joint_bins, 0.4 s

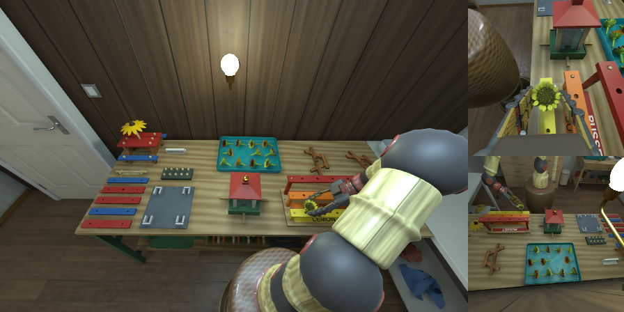R joints 68 4 45 95 25 65 -154, 269 -309 167, 20 53 -82, 93 -36 0, 57. Torso joints 236. Base. Camera 47 159 927, 63 -24 -74, -35 -94 0

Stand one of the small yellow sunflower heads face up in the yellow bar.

128 131 130 127 129 124 126 101 128 128 128 128
